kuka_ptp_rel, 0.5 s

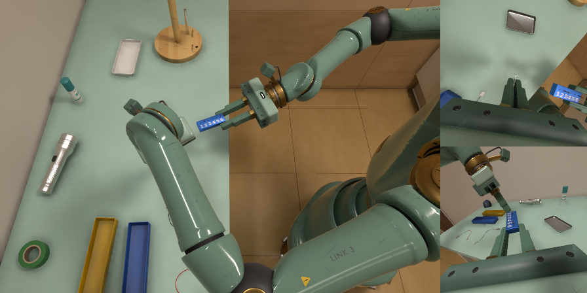R joints 70 -1 -86 87 11 -30 -114, 485 260 137, 43 88 -20, 90 -44 1, 23. L joints 77 70 -63 95 -119 94 -23, 528 391 129, 24 -23 -94, -32 -94 15, 4. Torso joints 302. Camera 232 554 748, 31 -34 -89, -75 -66 -1

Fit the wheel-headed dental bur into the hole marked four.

R: GRIP(0.2)
L: PTP_REL {A1 -11.43, A2 10.16, A3 9.86, A4 8.67, A5 18.16, A6 -18.58, A7 36.81}
L: GRIP(0.1)
